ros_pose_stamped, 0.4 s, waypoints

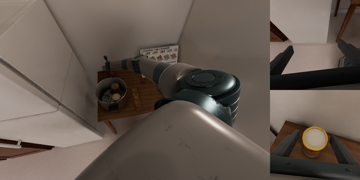R 870 -414 880, 66 -28 -70, -39 -92 0, 89. L 315 374 920, 61 -27 -75, -40 -92 0, 128. Base. Head -44 56. Camera 105 -50 1635, 40 -39 -83, -70 -71 0
right_pose: {position: {x: 0.8698, y: -0.4143, z: 0.8796}, orientation: {x: 0.903, y: -0.185, z: 0.380, w: 0.079}}
right_gripper: {position: 0.0885}
left_pose: {position: {x: 0.3149, y: 0.3741, z: 0.9204}, orientation: {x: 0.914, y: -0.192, z: 0.350, w: 0.072}}
left_gripper: {position: 0.1280}
base: {forward: 0.0000, left: 0.0000, turn_left: 0.000}
head: {pan: -0.775, tilt: 0.974}

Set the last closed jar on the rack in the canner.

right_pose: {position: {x: 0.8698, y: -0.4143, z: 0.8790}, orientation: {x: 0.903, y: -0.186, z: 0.380, w: 0.080}}
right_gripper: {position: 0.0315}
left_pose: {position: {x: 0.3147, y: 0.3738, z: 0.9204}, orientation: {x: 0.914, y: -0.192, z: 0.350, w: 0.072}}
base: {forward: -0.0002, left: 0.0001, turn_left: 0.000}
